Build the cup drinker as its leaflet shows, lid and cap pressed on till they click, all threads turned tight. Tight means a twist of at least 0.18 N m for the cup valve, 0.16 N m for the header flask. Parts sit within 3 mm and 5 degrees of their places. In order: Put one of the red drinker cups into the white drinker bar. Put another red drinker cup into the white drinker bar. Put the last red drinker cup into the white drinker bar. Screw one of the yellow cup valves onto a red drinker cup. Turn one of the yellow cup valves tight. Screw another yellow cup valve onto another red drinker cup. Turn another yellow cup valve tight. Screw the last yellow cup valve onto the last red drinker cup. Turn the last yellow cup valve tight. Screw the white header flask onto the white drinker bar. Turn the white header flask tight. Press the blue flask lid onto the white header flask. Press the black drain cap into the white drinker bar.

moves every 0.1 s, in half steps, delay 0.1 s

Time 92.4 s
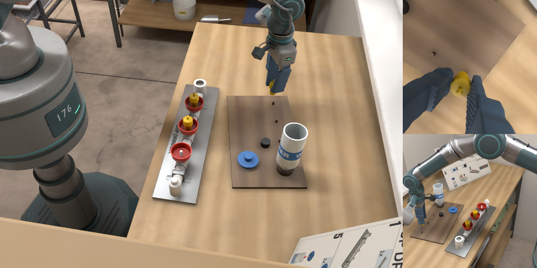C548 R544672454501600500462501592024e462557452

R409468418499420503500
R405482414498414504500
R404488412498412504500
R404490412499412503500
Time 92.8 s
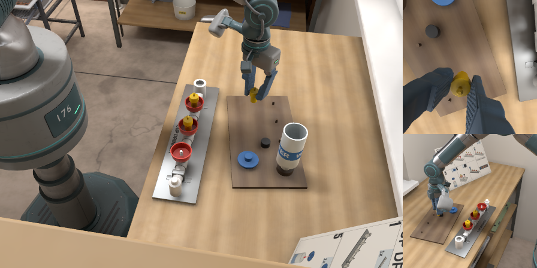C548 R527667438501600500419501559024e454544445

R403492410499412503500
R403492410498412501500
R403494410497412502500
R403494410497414502500
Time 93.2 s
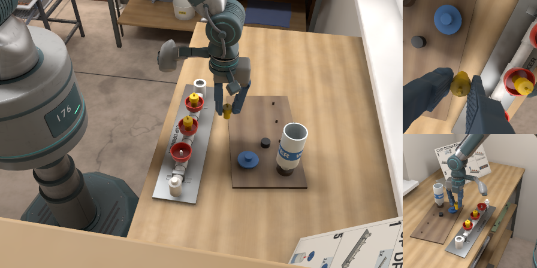C548 R507666420501600501400501497024e444533435

R404496412498414504500
R410502420498420504500
R424508431498430501500
R442512448498448501500
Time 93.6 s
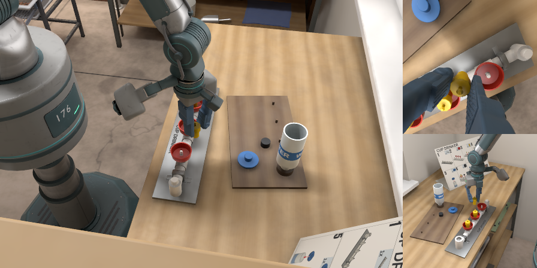C548 R485667401500600501424501435024e432526423

R465518467498468501500
R481516483498482501500
hold
hold
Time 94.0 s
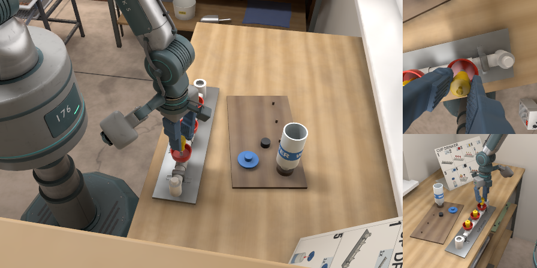C548 R481670396500600501436501424024e432527419

R499498503
hold
hold
hold
R499498503
